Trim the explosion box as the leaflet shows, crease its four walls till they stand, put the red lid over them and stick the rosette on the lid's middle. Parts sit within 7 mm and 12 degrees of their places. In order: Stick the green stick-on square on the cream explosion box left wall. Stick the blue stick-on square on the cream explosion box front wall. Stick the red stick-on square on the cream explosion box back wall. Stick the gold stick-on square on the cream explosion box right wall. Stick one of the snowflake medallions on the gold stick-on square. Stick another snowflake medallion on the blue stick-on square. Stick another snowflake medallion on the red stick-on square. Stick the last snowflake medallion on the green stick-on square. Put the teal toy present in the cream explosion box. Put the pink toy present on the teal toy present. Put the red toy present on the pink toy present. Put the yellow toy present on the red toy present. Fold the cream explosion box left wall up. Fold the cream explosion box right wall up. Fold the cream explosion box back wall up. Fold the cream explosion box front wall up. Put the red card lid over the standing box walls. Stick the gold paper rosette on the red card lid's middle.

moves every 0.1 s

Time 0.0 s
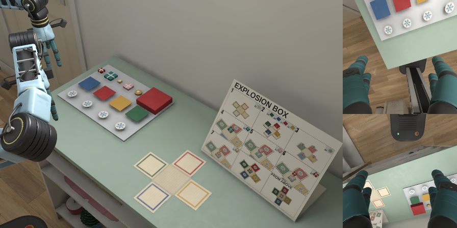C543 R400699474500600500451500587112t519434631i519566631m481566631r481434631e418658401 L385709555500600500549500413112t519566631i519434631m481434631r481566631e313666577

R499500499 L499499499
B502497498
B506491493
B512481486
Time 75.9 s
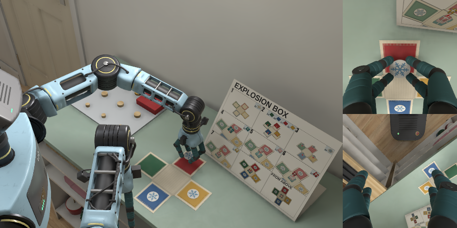C543 R467706391500600500486500599112t519434631i519566631m481566631r481434631e457664317 L515767482499600500574501433020t519518631i519481631m481480630r481520631e445693507

hold
L499501500m500502500
L499508500500497499500
L498516501500495499500r500499500
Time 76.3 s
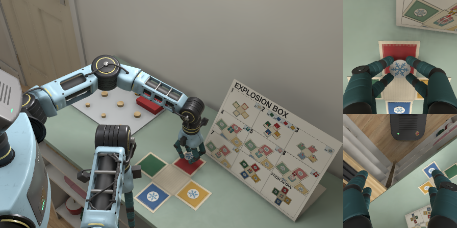C543 R467706391500600500486500599112t519434631i519566631m481566631r481434631e457664317 L515768482500600500576500434020t519518631i519481631m481481631r481519631e445693507

L499520501500495499500
L499520501m500501500
L499513500t500499500i500501500r500499500
Lt500501500i500499500m500499500r500501500
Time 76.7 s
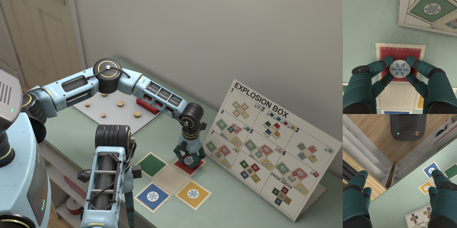C543 R467706391500600500486500599112t519434631i519566631m481566631r481434631e457664317 L515775483500600500578500437021t519518631i519481631m481480631r481520631e445696506

Lt500503500i500496500m500497500r500503500
Lt500505500i500495500m500495500r500505500
hold
Lt500504500m500498500r500502500
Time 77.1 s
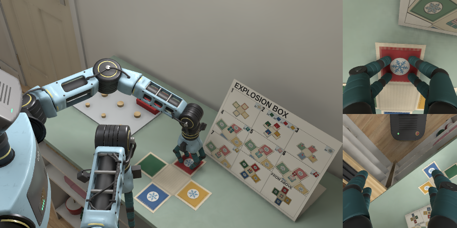C543 R467706391500600500486500599112t519434631i519566631m481566631r481434631e457664317 L515775483501600500578500437030t519523631i519477631m481476631r481524631e445696506

hold
L498499500i500499500
L493496500e498493502
L487494499e492491508
L480495499
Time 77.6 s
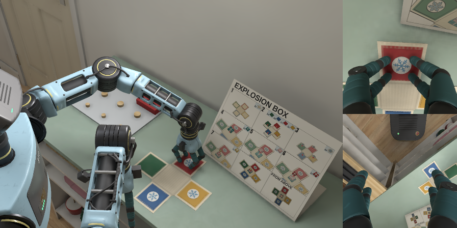C543 R467706391500600500486500599112t519434631i519566631m481566631r481434631e457664317 L513774483501600501578500437033t519525631i519476631m481476631r481524631e444694508

L477498499
L482503500
L489506500
L495506499
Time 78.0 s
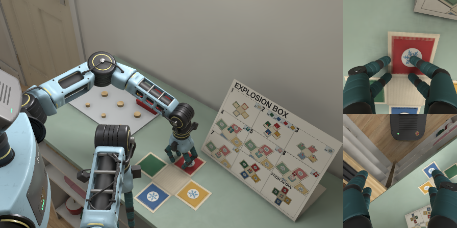C543 R467705392500600500486500599112t519434631i519566631m481566631r481434631e457665317 L507774483501600501578499437033t519525631i519476631m481476631r481524631e441693512

hold
Lt499500500
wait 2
L498489500500500501500
L496475502t500502501i500498500m500497500r500502500
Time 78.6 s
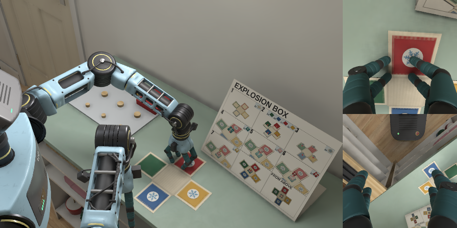C543 R467706391500600500486500599112t519434631i519566631m481566631r481434631e457665317 L507774483501600500578499437033t518525631i519476631m481476631r481524631e440693512

L487463509
L476460518m500498500r500502500
L463470529t500501500
L455483536
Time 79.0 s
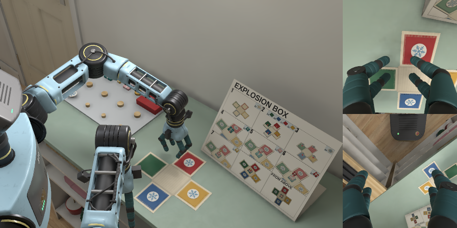C543 R467706391500600500486500599112t519434631i519566631m481566631r481434631e457665317 L501762488501600500578499437036t518526632i519474631m481474631r481526631e432688519

L450494540500501501500
L448499541
L447500541
L447500541500501501500
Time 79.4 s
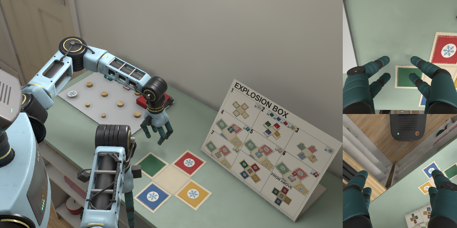C543 R467706392500600500486500599112t519434631i519566631m481566631r481434631e457665317 L484761502502600500577499437037t518527631i519474631m481474631r481526631e413690530

L448500541
L448500541
L448500541
L447500541500501502500
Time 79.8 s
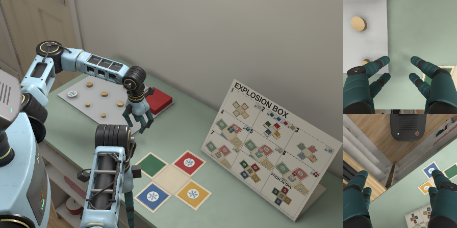C543 R467706392500600500486500599112t519434631i519566631m481566631r481434631e457665317 L466761517502600500577498436037t518527631i519474631m481474631r481526631e391698534

L447500541
L447500541e448528489
L448500541501501501500e451528485
L448500541e456527482
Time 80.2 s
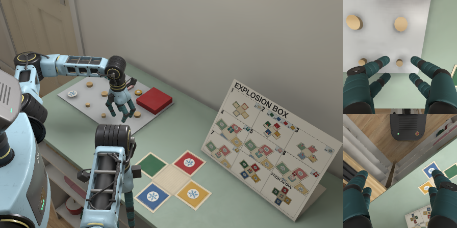C543 R467706392500600500486500599112t519434631i519566631m481566631r481434631e457665317 L449761532501600499576498435037t518527631i519474631m481474631r481526631e371708531

L448500541
L447500541
L447500541501501501500
L447500541e472510481
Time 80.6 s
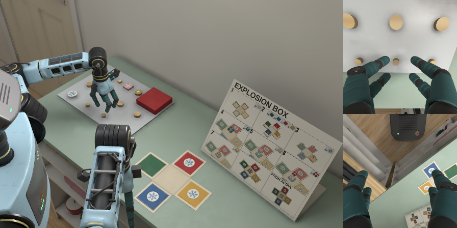C543 R467706392500600500486500599112t519434631i519566631m481566631r481434631e457665317 L431761546502600500576498435037t518527631i519474631m481474631r481526631e357714525

L447500541e476509482
L447500541e481506485
L447500541500501501500
L447499541e485491491
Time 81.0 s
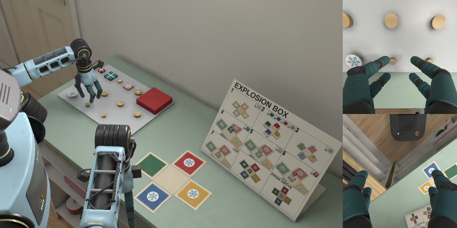C543 R467706392500600500486500599112t519434631i519566631m481566631r481434631e457665317 L414761561502600499575498434037t518527631i519474631m481474631r481526631e350716519

L448499540
L450499538
L458499532
L467499525502501501500
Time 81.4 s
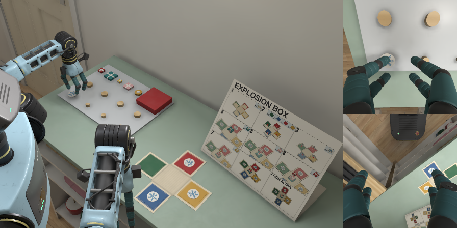C543 R467706392500600500486500599112t519434631i519566631m481566631r481434631e457665317 L398761574502600499575498433037t518527631i519474631m481474631r481526631e346713517

L480499515
L490499507
hold
hold
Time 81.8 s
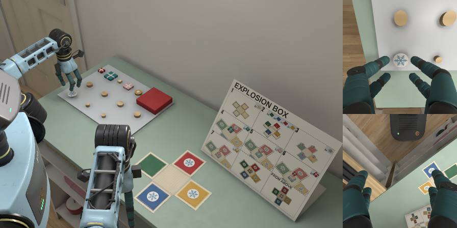C543 R467706392500600500486500599112t519434631i519566631m481566631r481434631e457665317 L393761578501600500574499433037t518527631i519474631m481474631r481526631e346712517

hold
L499512497
L499524496500499501500e500507498
L499531495e500508498
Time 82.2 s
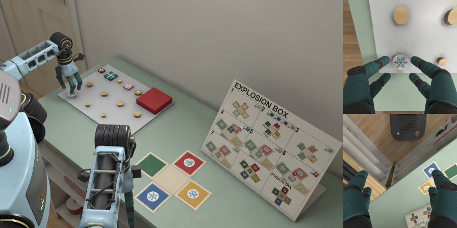C543 R467705392500600500486500599112t519434631i519566631m481566631r481434631e457665317 L393766578500600500574500433037t518527631i519474631m481474631r481526631e346713517

L499529496e500508498
L499519497
L498509498
hold
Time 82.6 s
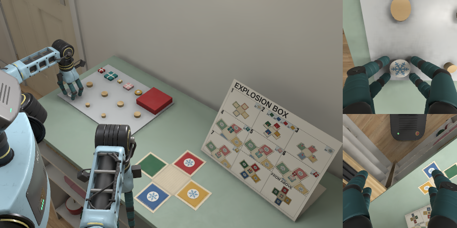C543 R467706392500600500486500599112t519434631i519566631m481566631r481434631e457665317 L392772577500600500575500433037t518527631i519474631m481474631r481526631e346715516

L499500499t500494499i500504500m500505500r500495500
hold
Lt500494500i500505500r500495500
Lt500496500i500504500m500505500r500495500
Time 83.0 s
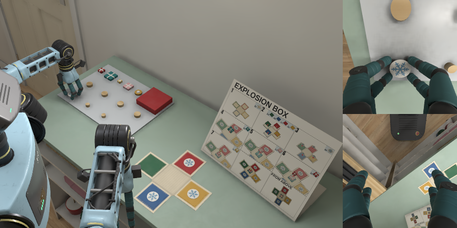C543 R467706392500600500486500599112t519434631i519566631m481566631r481434631e457665317 L392773577500600500575500433027t518521631i519478631m481478631r481522631e346715516

Lt500499500i500501500m500502500r500498500
Lt500499499i500502499m500503499r500497499
Lt500498499i500503499m500503499r500496499
Lr500497499
hold
Lt500498500
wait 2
L499488499
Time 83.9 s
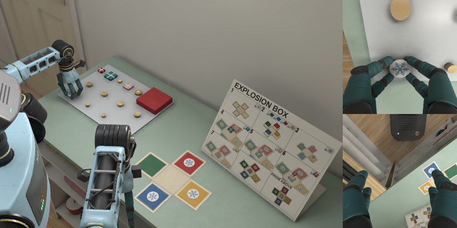C543 R467706392500600500486500599112t519434631i519566631m481566631r481434631e457665317 L393772577500600500575500433023t518520631i519480630m481481630r481519631e346715516

L500477498
L507468491500496500500e499496500
L516467481500492500500e500499500
L528476469499486500500e500502499
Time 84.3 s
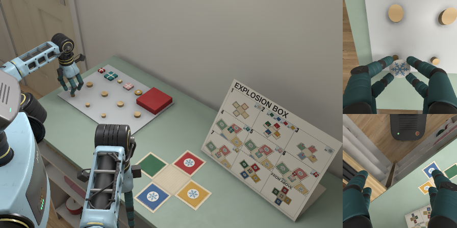C543 R467705392500600500486500599112t519434631i519566631m481566631r481434631e457665317 L396762573500600501578500438023t518519631i519480630m481481630r481519631e345714516

L537487460499481500500e500497501
L542496454499478500500e501493503
L544499451499478500500
L544500451499478499500
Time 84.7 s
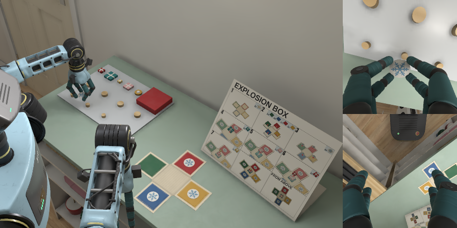C543 R467706392500600500486500599112t519434631i519566631m481566631r481434631e457665317 L410761558499600500591501459023t518519631i519480630m481481630r481519631e345712517

L544500451499477499500
L544499451499477499500e516501513
L544500450499477499500e522500516
L544499450500477499500e526498518
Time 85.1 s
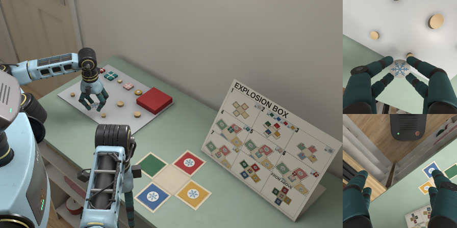C543 R467706392500600500486500599112t519434631i519566631m481566631r481434631e457665317 L425761541500600500599501485023t518519631i519480630m481481630r481519631e350712521

L544499451500477499500e530495520
L544499451499478499500e534493521
L544499451499478499500
L544499451499477499500
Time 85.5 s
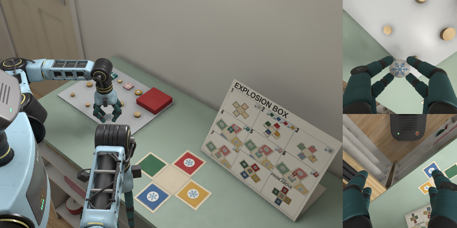C543 R467705392500600500486500599112t519434631i519566631m481566631r481434631e457664317 L438761527500600501600500508023t518519631i519480630m481481630r481519631e362709528

L544500450499477499500
L544500450499477499500
L544500450499478499500
L544499451499477499500
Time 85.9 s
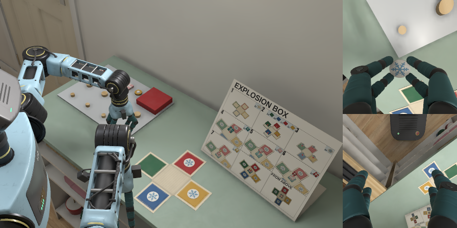C543 R467706392500600500486500599112t519434631i519566631m481566631r481434631e457664317 L455761508500600501592500538023t518519631i519480630m481481630r481519631e381702534

L544499451499477499500
L543499450499477499500
L544499451499478499500e566478489
L543501451499478499500
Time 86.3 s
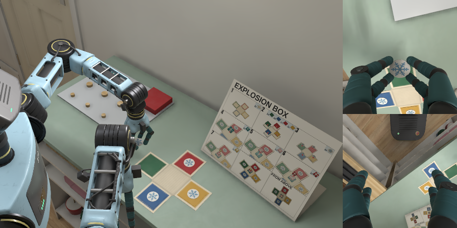C543 R467706392500600500486500599112t519434631i519566631m481566631r481434631e457664317 L470761492499600500579500561023t518519631i519480630m481481630r481519631e404694533

L540504455500479499500
L529512466500484499500
L517518479
L508516490499496499500
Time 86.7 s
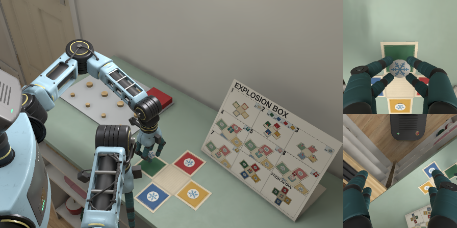C543 R467706391500600500486500599112t519434631i519566631m481566631r481434631e457664317 L480765481499600501567500574023t518519631i519480630m481481630r481519631e421691527

L502509496
hold
hold
L499500500500500499500
hold
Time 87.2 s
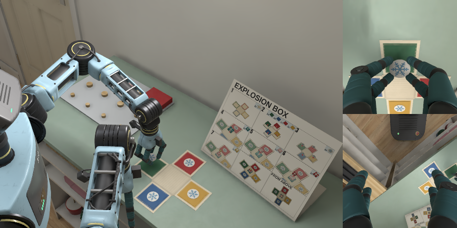C543 R467706392500600500486500599112t519434631i519566631m481566631r481434631e457664317 L480767480500600500567500574023t518519631i519480630m481481630r481519631e422692526

hold
L499508500
L499516500
L499521500
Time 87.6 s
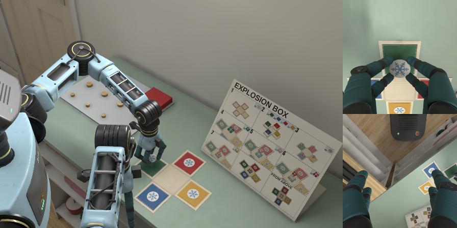C543 R467706392500600500486500599112t519434631i519566631m481566631r481434631e457664317 L480769481500600500567500575023t518519631i519480630m481481630r481519631e422693526

L499519500t500499500r500499500
L499513499i500501500m500501500
Lt500501500i500499500m500499500r500501500
Lt500503500i500497500m500496500r500503500
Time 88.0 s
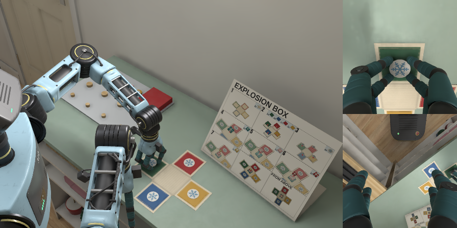C543 R467706392500600500486500599112t519434631i519566631m481566631r481434631e457664317 L480775481500600500567500575023t519520631i519480630m481480631r481520631e423694526

Lt500504500i500496500r500504500
Li500497500r500503500
Lt500502500m500498500r500502500
hold
L499499499r500501500
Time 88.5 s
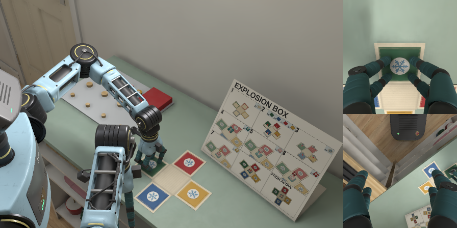C543 R467706392500600500486500599112t519434631i519566631m481566631r481434631e457664317 L480775481500600500567500575031t519524631i519477630m481477631r481523631e423694526

L499496494
L499494487i500499500m500499500
L498495480e510494494
L498498478
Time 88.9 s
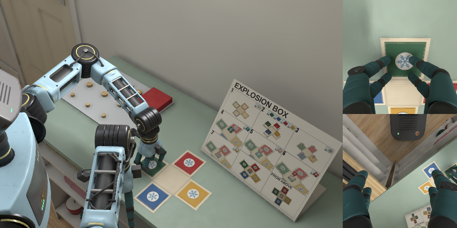C543 R467706392500600500486500599112t519434631i519566631m481566631r481434631e457664317 L480773476500600500567500575032t519524631i519476630m481476631r481524631e425694525

L498503483
L499506490
L499506496
hold
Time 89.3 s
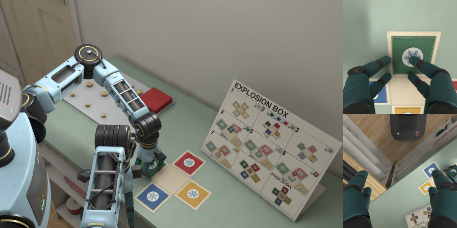C543 R467705391500600500486500599112t519434631i519566631m481566631r481434631e457664317 L480775473500600500567499574032t519524631i519476630m481476631r481524631e428693523

Lt500501500
hold
hold
L498488501i500500501
L497474504t500508501i500493501m500493501r500507500
